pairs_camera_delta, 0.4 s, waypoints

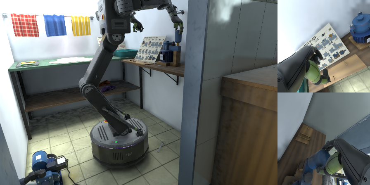R 337 -508 1415, 5 95 31, 29 28 -92, 50, tips 16 10 125, 24 76 126, 6 76 125, -10 43 56, -22 42 51. L -6 -594 1662, 3 95 32, -86 19 -48, 20, tips 17 -23 106, 17 -71 107, 6 -44 74, -9 -40 66, -22 -39 60. Base. Camera 1027, -3 -95 -32

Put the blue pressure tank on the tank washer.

R: position x=+0 y=+0 z=+0 rotation rx=-0.5 ry=-12.7 rz=-3.6 grip=+9 thumb thumb_x=+0 thumb_y=-5 thumb_z=+0 index index_x=-1 index_y=+6 index_z=+0 middle middle_x=+0 middle_y=+6 middle_z=+0 ring ring_x=+0 ring_y=+0 ring_z=+0 little little_x=+1 little_y=-1 little_z=+1 | L: position x=-1 y=+0 z=+0 rotation rx=+0.0 ry=+0.0 rz=+0.0 grip=-1 thumb thumb_x=+0 thumb_y=+0 thumb_z=+0 index index_x=+0 index_y=+0 index_z=+0 middle middle_x=+0 middle_y=+0 middle_z=+0 ring ring_x=+0 ring_y=+0 ring_z=+0 little little_x=+0 little_y=+0 little_z=+0 | base forward=+0 left=+0 turn_left=+0.0
